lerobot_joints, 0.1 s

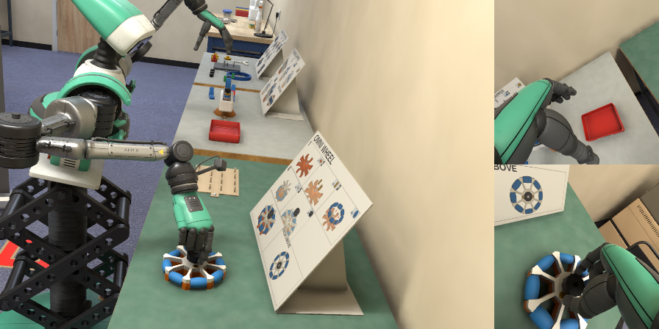R joints 92 122 -86 135 54 -81 86, 311 -531 49, -1 0 -100, 36 -93 -1, 22, tips 15 21 124, 14 72 125, 6 45 63, -10 42 57, -22 42 51. L joints 121 75 -58 111 92 -106 35, 420 328 348, 0 0 -100, -100 0 0, 96, tips 15 12 123, 21 -106 124, 4 -106 125, -13 -107 122, -28 -104 102. Torso joints 191. Base. Camera 171 -1469 663, 22 90 -38, 97 -18 13
{"right_j1.pos": 92.2, "right_j2.pos": 122.0, "right_j3.pos": -85.8, "right_j4.pos": 135.0, "right_j5.pos": 54.2, "right_j6.pos": -81.2, "right_j7.pos": 86.4, "right_grip.pos": 23, "right_thumb_x.pos": 14.9, "right_thumb_y.pos": 21.1, "right_thumb_z.pos": 124.4, "right_index_x.pos": 14.3, "right_index_y.pos": 71.9, "right_index_z.pos": 124.7, "right_middle_x.pos": 6.5, "right_middle_y.pos": 44.6, "right_middle_z.pos": 63.0, "right_ring_x.pos": -10.2, "right_ring_y.pos": 41.6, "right_ring_z.pos": 56.6, "right_little_x.pos": -22.0, "right_little_y.pos": 41.9, "right_little_z.pos": 51.4, "left_j1.pos": 120.9, "left_j2.pos": 75.4, "left_j3.pos": -57.6, "left_j4.pos": 110.9, "left_j5.pos": 91.7, "left_j6.pos": -106.4, "left_j7.pos": 34.5, "left_grip.pos": 100, "left_thumb_x.pos": 15.1, "left_thumb_y.pos": 12.0, "left_thumb_z.pos": 123.1, "left_index_x.pos": 21.1, "left_index_y.pos": -105.7, "left_index_z.pos": 124.2, "left_middle_x.pos": 4.0, "left_middle_y.pos": -106.2, "left_middle_z.pos": 125.3, "left_ring_x.pos": -12.5, "left_ring_y.pos": -106.9, "left_ring_z.pos": 121.5, "left_little_x.pos": -28.1, "left_little_y.pos": -104.4, "left_little_z.pos": 102.2, "t1.pos": 191.3, "forward.pos": 0.0, "left.pos": 0.0, "turn_left.pos": 0.0}

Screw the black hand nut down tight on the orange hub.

{"right_j1.pos": 93.0, "right_j2.pos": 130.6, "right_j3.pos": -87.7, "right_j4.pos": 134.0, "right_j5.pos": 61.7, "right_j6.pos": -60.2, "right_j7.pos": 55.1, "right_grip.pos": 27, "right_thumb_x.pos": 14.9, "right_thumb_y.pos": 18.1, "right_thumb_z.pos": 124.4, "right_index_x.pos": 14.3, "right_index_y.pos": 74.9, "right_index_z.pos": 124.7, "right_middle_x.pos": 6.5, "right_middle_y.pos": 44.6, "right_middle_z.pos": 63.0, "right_ring_x.pos": -10.4, "right_ring_y.pos": 41.3, "right_ring_z.pos": 56.2, "right_little_x.pos": -21.3, "right_little_y.pos": 41.1, "right_little_z.pos": 52.0, "left_j1.pos": 120.6, "left_j2.pos": 75.5, "left_j3.pos": -57.7, "left_j4.pos": 111.1, "left_j5.pos": 91.6, "left_j6.pos": -106.1, "left_j7.pos": 34.6, "left_grip.pos": 100, "left_thumb_x.pos": 15.1, "left_thumb_y.pos": 12.0, "left_thumb_z.pos": 123.1, "left_index_x.pos": 21.1, "left_index_y.pos": -105.7, "left_index_z.pos": 124.2, "left_middle_x.pos": 4.0, "left_middle_y.pos": -106.2, "left_middle_z.pos": 125.3, "left_ring_x.pos": -12.5, "left_ring_y.pos": -106.9, "left_ring_z.pos": 121.5, "left_little_x.pos": -28.1, "left_little_y.pos": -104.4, "left_little_z.pos": 102.2, "t1.pos": 192.7, "forward.pos": 0.1, "left.pos": 0.0, "turn_left.pos": 0.0}
